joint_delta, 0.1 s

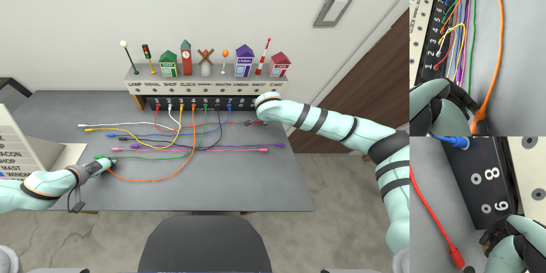R joints 66 57 -62 104 62 -103 87, 574 -260 34, 0 -42 -91, 100 1 0, 23, tips 14 15 91, 13 64 91, 6 36 62. L joints 65 108 -106 140 -3 -39 78, 354 367 -1, 27 32 -91, -77 63 0, 2, tips 14 -27 90, 16 -47 90, 5 -37 58. Torso joints 194. Base. Head 0 46. Camera 168 0 500, 55 0 -83, 0 -100 0

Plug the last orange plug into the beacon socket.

R500500500501500500500501t500500500m500500499 L504513503502501524478498t503486493i503513493m500500499 B500500500 E501500
